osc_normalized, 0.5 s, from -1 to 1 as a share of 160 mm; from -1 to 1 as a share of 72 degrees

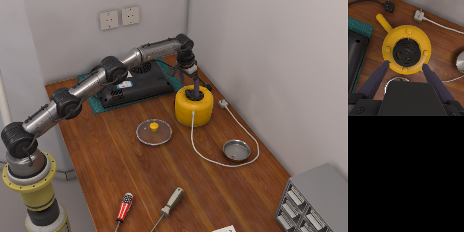R 675 130 922, 20 6 -98, 27 -96 0, 80. Camera 56 -957 1934, 33 65 -69, 90 -42 3

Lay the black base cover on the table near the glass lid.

[0.006, -0.008, -0.155, -0.006, 0.008, 0.029, -1.00]
